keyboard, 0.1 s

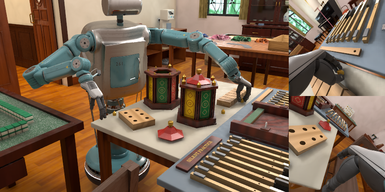R -214 475 1103, 0 100 0, 58 1 -81, 96, tips 15 -12 123, 21 106 124, 4 106 125. L 525 521 1362, 0 100 0, -94 0 -35, 14, tips 15 -28 124, 24 -57 126, 6 -57 125. Base. Camera 544, 0 34 94, 100 1 0

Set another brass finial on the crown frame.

L> a8 r13 e2 x14 thumb 1 -1 0
